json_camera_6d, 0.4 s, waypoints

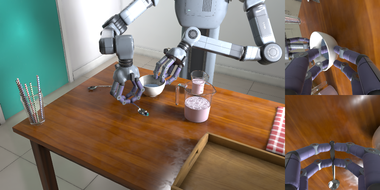R -66 28 1318, 3 88 48, 83 -28 47, 6, tips 22 -13 156, 22 13 156, -22 12 157, -22 -10 156. L 92 -77 1436, -58 82 -6, 51 42 75, 9, tips 22 11 176, 22 -17 176, -22 -15 176, -22 12 175. Camera 741, -1 -85 -52
{"right": {"position": [-0.066, 0.028, 1.318], "rotation": [-0.550, -0.389, 0.739, 0.835, -0.283, 0.472], "gripper": 0.006, "thumb": [0.022, -0.013, 0.156], "index": [0.022, 0.013, 0.156], "middle": [-0.022, 0.012, 0.157], "ring": [-0.022, -0.010, 0.156]}, "left": {"position": [0.092, -0.077, 1.436], "rotation": [-0.636, -0.397, 0.662, 0.514, 0.421, 0.747], "gripper": 0.009, "thumb": [0.022, 0.011, 0.176], "index": [0.022, -0.017, 0.176], "middle": [-0.022, -0.015, 0.176], "ring": [-0.022, 0.012, 0.175]}}

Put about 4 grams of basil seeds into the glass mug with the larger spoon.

{"right": {"position": [-0.061, -0.038, 1.286], "rotation": [-0.831, -0.185, 0.524, 0.556, -0.277, 0.784], "gripper": 0.000, "thumb": [0.022, -0.011, 0.154], "index": [0.022, 0.008, 0.154], "middle": [-0.022, 0.007, 0.154], "ring": [-0.022, -0.007, 0.154]}, "left": {"position": [0.092, -0.078, 1.436], "rotation": [-0.636, -0.396, 0.662, 0.514, 0.423, 0.747], "gripper": 0.000, "thumb": [0.022, 0.009, 0.175], "index": [0.022, -0.013, 0.175], "middle": [-0.022, -0.011, 0.175], "ring": [-0.022, 0.009, 0.174]}}
